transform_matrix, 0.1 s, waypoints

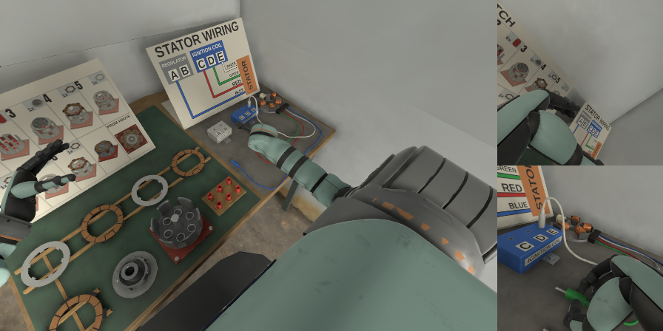R 464 -449 4, 47 6 -88, 13 -99 0, 1, tips 15 28 90, 16 48 91, 5 36 58. L 470 43 286, -4 -98 17, -99 6 10, 81, tips 13 10 103, 18 -89 104, 3 -89 105. Base. Camera 85 -49 633, 40 -39 -83, -65 -76 5
right matrix: 0.876 0.127 0.465 0.464 0.113 -0.992 0.059 -0.449 0.469 0.000 -0.883 0.004; gripper: 0.001; thumb: 0.015 0.028 0.090; index: 0.016 0.048 0.091; middle: 0.005 0.036 0.058
left matrix: 0.109 -0.993 -0.045 0.470 0.168 0.063 -0.984 0.043 0.980 0.100 0.174 0.286; gripper: 0.081; thumb: 0.013 0.010 0.103; index: 0.018 -0.089 0.104; middle: 0.003 -0.089 0.105
base: 0.000 0.000 0.000

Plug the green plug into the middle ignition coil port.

right matrix: 0.876 0.129 0.465 0.464 0.114 -0.992 0.059 -0.449 0.468 0.001 -0.884 0.016; gripper: 0.000; thumb: 0.016 0.032 0.088; index: 0.017 0.043 0.089; middle: 0.005 0.036 0.056
left matrix: 0.108 -0.993 -0.045 0.470 0.168 0.063 -0.984 0.044 0.980 0.099 0.174 0.285
